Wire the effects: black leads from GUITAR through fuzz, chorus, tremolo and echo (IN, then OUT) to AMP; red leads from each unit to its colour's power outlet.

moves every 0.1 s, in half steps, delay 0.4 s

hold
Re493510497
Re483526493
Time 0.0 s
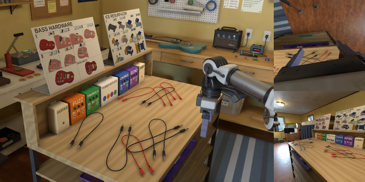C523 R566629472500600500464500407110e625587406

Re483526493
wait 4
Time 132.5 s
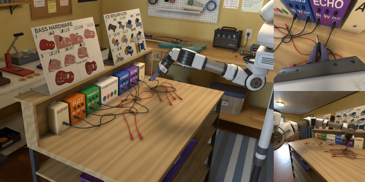C523 R529668697439579503506500600012e568601606

R465546544501514498500
R472524521
R482508508
R488504504
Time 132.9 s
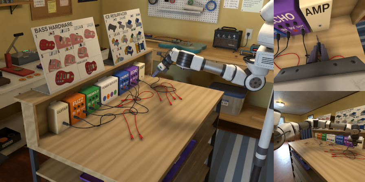C523 R532671719445579528546500589012e568606613

R492504503
R495502502
hold
hold
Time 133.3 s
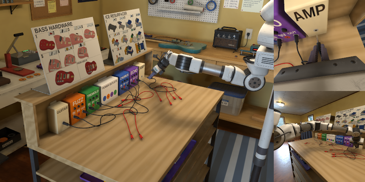C523 R527676724447579531550500587012e568612618

hold
R492500503
R484500508499500502500
R485500509
R489500506
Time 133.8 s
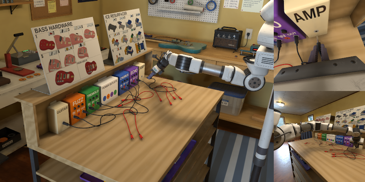C523 R526676724447579530549500587012e568612618

R490498504
R490500504
R494500504
hold
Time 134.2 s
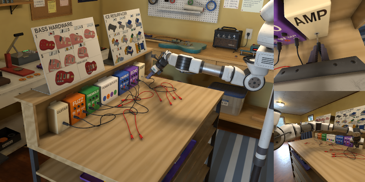C523 R524676725446579530549500587012e569613620

hold
hold
R491498505502498501500
R481500510
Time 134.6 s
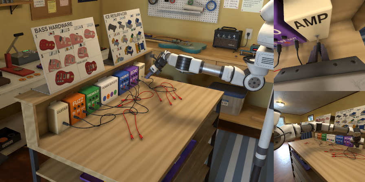C523 R522676726446579530549500587012e569614621

R478500513
R476500512
R475500514
R470500516
